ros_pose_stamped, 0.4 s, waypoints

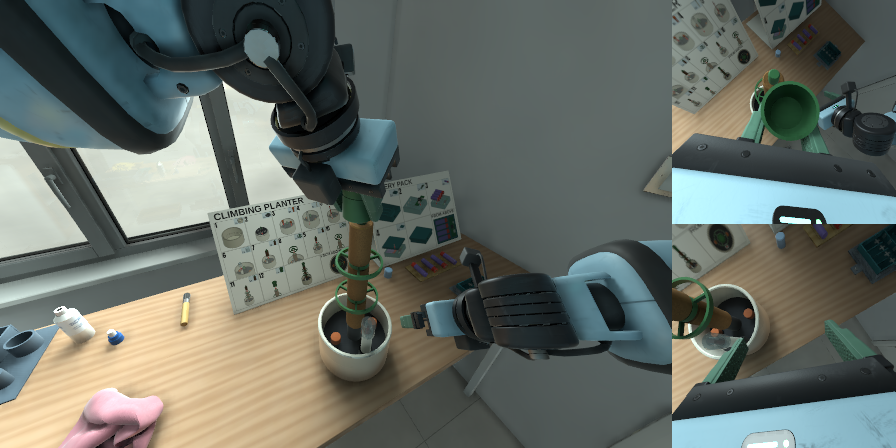R 468 -191 185, 56 7 -83, 12 -99 0, 108. L 456 -28 433, 49 -31 -82, -53 -85 1, 41. Base. Camera 189 0 567, 86 0 -52, 0 -100 0
right_pose: {position: {x: 0.4682, y: -0.1906, z: 0.1849}, orientation: {x: -0.955, y: -0.056, z: -0.292, w: 0.017}}
right_gripper: {position: 0.1078}
left_pose: {position: {x: 0.4562, y: -0.0278, z: 0.4333}, orientation: {x: 0.916, y: -0.263, z: 0.290, w: 0.087}}
left_gripper: {position: 0.0409}
base: {forward: 0.0000, left: 0.0000, turn_left: 0.000}

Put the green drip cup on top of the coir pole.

right_pose: {position: {x: 0.4682, y: -0.1907, z: 0.1849}, orientation: {x: -0.955, y: -0.056, z: -0.292, w: 0.018}}
left_pose: {position: {x: 0.4960, y: -0.0358, z: 0.4308}, orientation: {x: 0.916, y: -0.263, z: 0.290, w: 0.087}}
left_gripper: {position: 0.0310}
